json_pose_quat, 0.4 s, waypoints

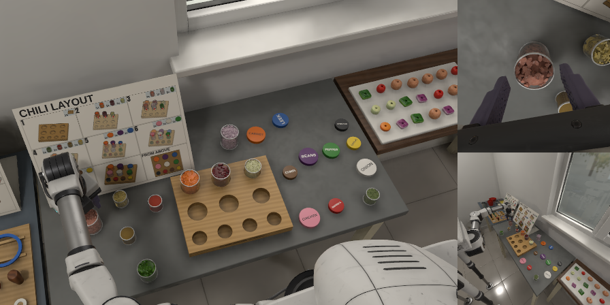R 696 399 85, 0 0 -100, 50 -87 0, 63. Base. Camera 109 241 1165, 50 -20 -84, -33 -94 3
{"arm": {"position": [0.696, 0.399, 0.085], "rotation": [0.001, 0.966, 0.257, 0.000], "gripper": 0.063}, "base": [0.000, 0.000, 0.000]}

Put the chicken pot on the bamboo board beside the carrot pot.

{"arm": {"position": [0.696, 0.398, 0.054], "rotation": [0.001, 0.966, 0.257, 0.001]}}
